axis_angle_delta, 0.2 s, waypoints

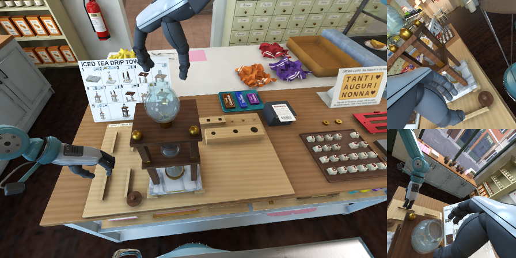R 430 20 1255, 1 0 -100, 51 86 1, 65, tips 15 7 124, 24 86 125, 6 87 125. L 367 253 960, 0 0 -100, -26 97 0, 31, tips 15 -24 124, 24 -70 126, 6 -70 126. Base. Camera 117 -7 1444, 63 -6 -78, -10 -100 0

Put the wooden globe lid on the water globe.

right position: 0.7 -3.2 0.6; rotation: 0.03 0.31 -0.95 1.6; gripper: 6.6; thumb: 0.0 -0.1 0.0; index: 0.0 0.0 0.0; middle: 0.0 0.1 0.0
left position: -1.5 -2.7 -4.1; rotation: 0.02 0.12 0.99 0.5; gripper: 3.1; thumb: 0.0 0.0 0.0; index: 0.0 -0.1 0.0; middle: 0.0 0.0 0.0
base: 0.0 0.0 0.0
